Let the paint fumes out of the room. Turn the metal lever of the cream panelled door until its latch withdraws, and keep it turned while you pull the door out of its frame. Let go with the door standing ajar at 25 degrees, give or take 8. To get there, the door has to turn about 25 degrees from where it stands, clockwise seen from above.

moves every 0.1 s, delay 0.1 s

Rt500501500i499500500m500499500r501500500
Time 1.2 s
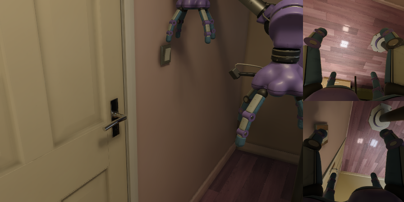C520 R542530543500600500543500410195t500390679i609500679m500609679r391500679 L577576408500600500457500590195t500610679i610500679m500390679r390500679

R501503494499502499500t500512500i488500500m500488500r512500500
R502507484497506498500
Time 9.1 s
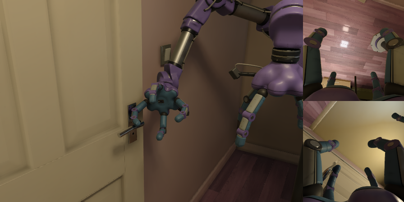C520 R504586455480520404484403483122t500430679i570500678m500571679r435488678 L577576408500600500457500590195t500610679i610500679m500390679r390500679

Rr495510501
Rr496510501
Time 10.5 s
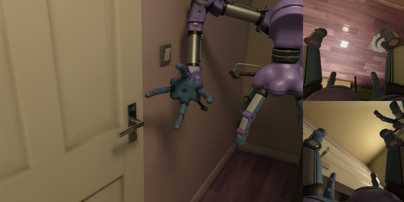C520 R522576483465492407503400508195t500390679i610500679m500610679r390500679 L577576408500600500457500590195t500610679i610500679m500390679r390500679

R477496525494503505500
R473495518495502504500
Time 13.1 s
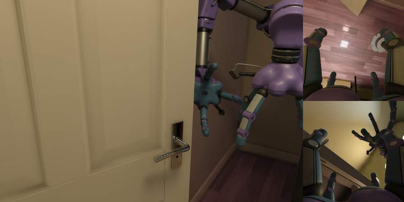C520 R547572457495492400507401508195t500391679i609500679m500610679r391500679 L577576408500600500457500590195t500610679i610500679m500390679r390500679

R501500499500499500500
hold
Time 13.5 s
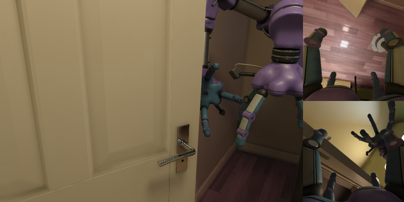C520 R547572457496492400507401508195t500391679i609500679m500610679r391500679 L577576408500600500457500590195t500610679i610500679m500390679r390500679

hold
R508501509499501500500
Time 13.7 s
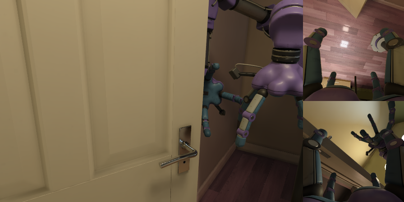C520 R547572457496492400507401508195t500391679i609500679m500610679r391500679 L577576408500600500457500590195t500610679i610500679m500390679r390500679

R516502518
R522503524498502501500
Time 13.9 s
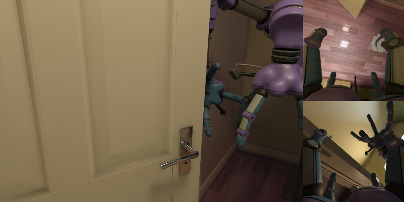C520 R551572460495491401507401509195t500391679i609500679m500610679r391500679 L577576408500600500457500590195t500610679i610500679m500390679r390500679

R525503525498502501500
R527504525498502500500
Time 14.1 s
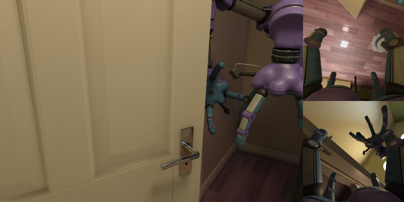C520 R556573465493490401508401510195t500391679i609500679m500610679r391500679 L577576408500600500457500590195t500610679i610500679m500390679r390500679

R527503524498502500500
R524503521498502500500
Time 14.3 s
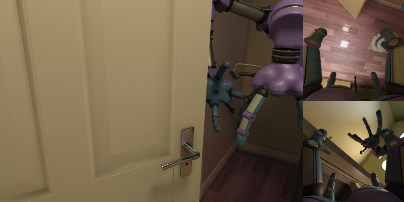C520 R561574471491488401508401511195t500391679i609500679m500610679r391500679 L577576408500600500457500590195t500610679i610500679m500390679r390500679

R519502516498501500500
R511501509
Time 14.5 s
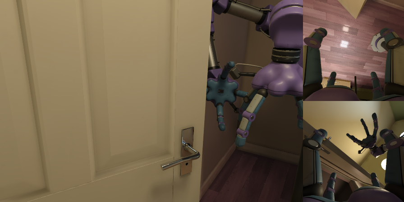C520 R566574474490487401509401512195t500391679i609500679m500610679r391500679 L577576408500600500457500590195t500610679i610500679m500390679r390500679

R504501503
R501501500500500501500
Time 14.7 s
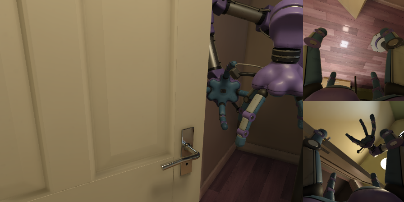C520 R567574475490487401509401512195t500391679i609500679m500610679r391500679 L577576408500600500457500590195t500610679i610500679m500390679r390500679

R500500500
R500500500500500500500
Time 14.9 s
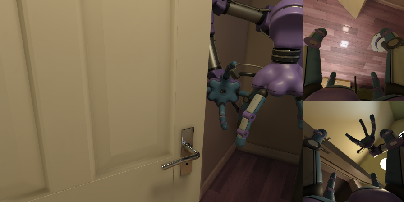C520 R567574475490487401510401512195t500391679i609500679m500610679r391500679 L577576408500600500457500590195t500610679i610500679m500390679r390500679

hold
hold
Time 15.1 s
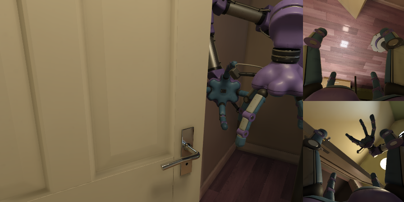C520 R567574475490487401509401512195t500391679i609500679m500610679r391500679 L577576408500600500457500590195t500610679i610500679m500390679r390500679

hold
hold
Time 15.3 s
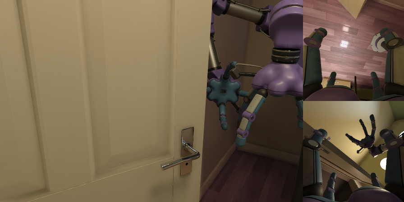C520 R567574475490487401509401512195t500391679i609500679m500610679r391500679 L577576408500600500457500590195t500610679i610500679m500390679r390500679

hold
hold
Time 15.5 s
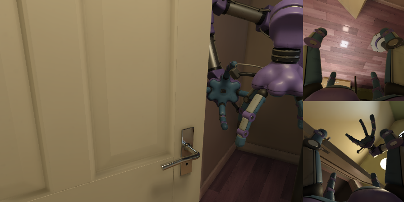C520 R567574475490487401509401512195t500391679i609500679m500610679r391500679 L577576408500600500457500590195t500610679i610500679m500390679r390500679

hold
hold
